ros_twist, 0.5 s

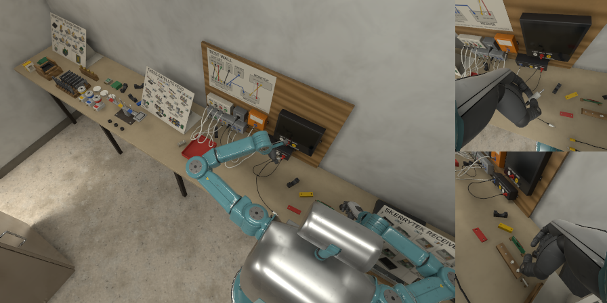R 399 -73 202, -12 18 -98, 91 41 -4, 11, tips 18 29 106, 18 65 107, 6 44 74. L 379 312 366, -5 -58 -82, -68 -58 45, 0, tips 20 -36 106, 19 -55 108, 6 -46 63. Base. Camera -259 152 1418, 44 30 -84, 57 -82 1

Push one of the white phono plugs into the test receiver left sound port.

right_twist: {linear: {x: 0.000, y: 0.000, z: 0.000}, angular: {x: 0.00, y: 0.00, z: 0.00}}
right_gripper: {position: 0.011}
right_thumb: {thumb_x: 0.000, thumb_y: 0.000, thumb_z: 0.000}
right_index: {index_x: 0.000, index_y: 0.000, index_z: 0.000}
right_middle: {middle_x: 0.000, middle_y: 0.000, middle_z: 0.000}
left_twist: {linear: {x: 0.075, y: 0.161, z: -0.179}, angular: {x: 0.05, y: -0.18, z: 0.66}}
left_gripper: {position: 0.000}
left_thumb: {thumb_x: 0.000, thumb_y: 0.000, thumb_z: 0.000}
left_index: {index_x: 0.000, index_y: 0.000, index_z: 0.000}
left_middle: {middle_x: 0.000, middle_y: 0.000, middle_z: 0.000}
cmd_vel: {linear: {x: 0.000, y: 0.000}, angular: {z: 0.000}}
